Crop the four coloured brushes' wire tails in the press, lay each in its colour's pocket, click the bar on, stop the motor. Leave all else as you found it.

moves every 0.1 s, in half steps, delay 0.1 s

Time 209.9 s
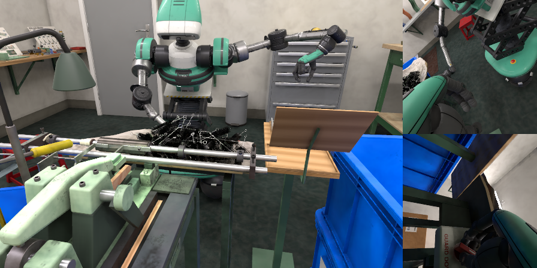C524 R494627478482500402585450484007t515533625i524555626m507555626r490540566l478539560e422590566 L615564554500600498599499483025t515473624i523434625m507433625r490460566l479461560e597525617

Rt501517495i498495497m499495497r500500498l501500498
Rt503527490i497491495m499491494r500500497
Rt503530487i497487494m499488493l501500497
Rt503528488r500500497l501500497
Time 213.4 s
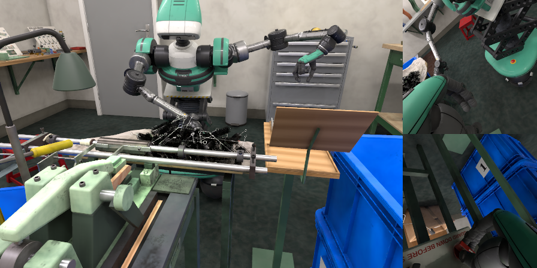C524 R495627478484501401578562488005t517535624i523556626m508555625r490543556l478542551e418568555 L615564554500600498599499483025t515473624i523434625m507433625r490460566l479461560e597525617

Rt500498500i499502500m501502500
Rt500498500i499502500m501502500
Rt499493500i500507500m500508500r500499502l500499502
Rt499489500i501512500m500513500r499499504l500499503
Rt499490500i501512500m499513500l501498506
Ri501507499r499499506l501499503
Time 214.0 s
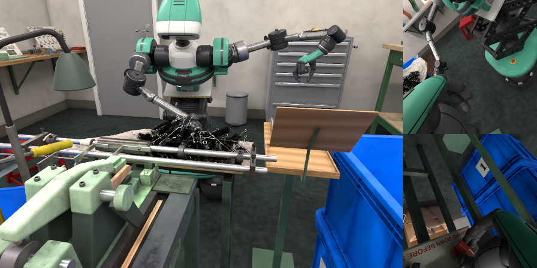C524 R495627478484501401578562487025t516526624i523567626m509566625r490541559l478541553e418568555 L615564554500600498599499483025t515473624i523434625m507433625r490460566l479461560e597525617

Rt499497500m498504500r500499505l501497504
Rm498501500r500499505l501499503
Rr500500502
Rr500500502
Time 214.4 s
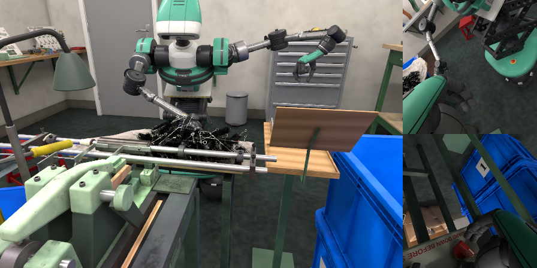C524 R495627478483501401578562487035t515522624i523571625m507572625r490540565l479539558e418568555 L615564554500600498599499483025t515473624i523434625m507433625r490460566l479461560e597525617

R502500508498502499500l500500501
R502500527498504496500l500500501
R506500552499502495500
R509498578498502492500
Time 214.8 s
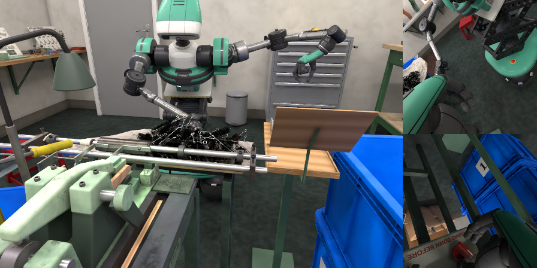C524 R495627480482500402578561486035t515522624i523571625m506572625r490540566l479539559e417569555 L615564554500600498599499483025t515473624i523434625m507433625r490460566l479461560e597525617

R514500594497502489500e487518506
R518500599497502486500e495520509
R517498589497502489500e499520509
R514500571498502492500e501524510
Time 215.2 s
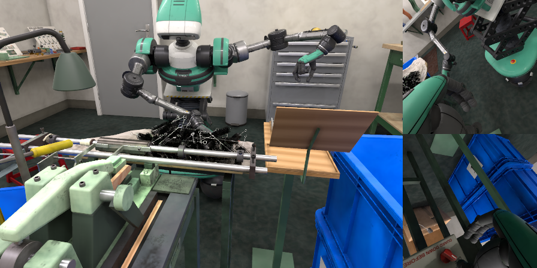C524 R498627501481500402583553484035t515522624i523571625m506572625r490540566l479539559e414573557 L615564554500600498599499483025t515473624i523434625m507433625r490460566l479461560e597525617

R507500546499502495500e498526511
R503500523
hold
hold
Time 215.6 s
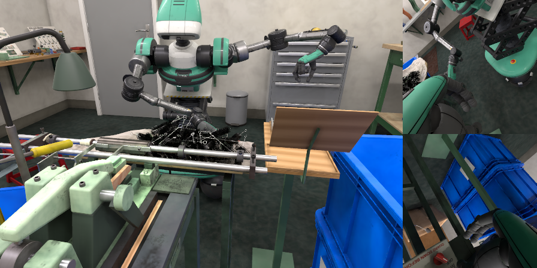C524 R499627509480500402585550483035t515522624i523571625m506572625r490540566l479539559e414577559 L615564554500600498599499483025t515473624i523434625m507433625r490460566l479461560e597525617

hold
hold
hold
hold
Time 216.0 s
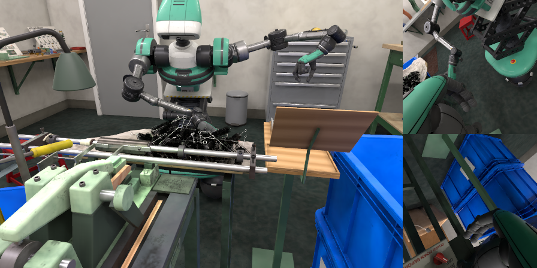C524 R500627509480500402585550483035t515522624i523571625m506572625r490540566l479539559e414577559 L615564554500600498599499483025t515473624i523434625m507433625r490460566l479461560e597525617

hold
hold
hold
hold
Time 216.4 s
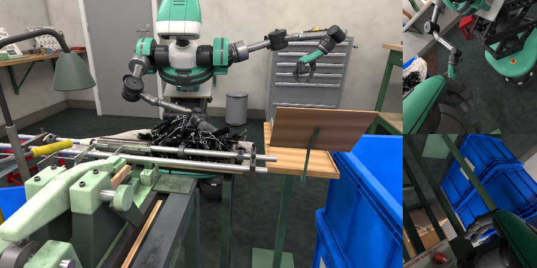C524 R500627509480500402585550483035t515522624i523571625m506572625r490540566l479539559e414577559 L615564554500600498599499483025t515473624i523434625m507433625r490460566l479461560e597525617

done
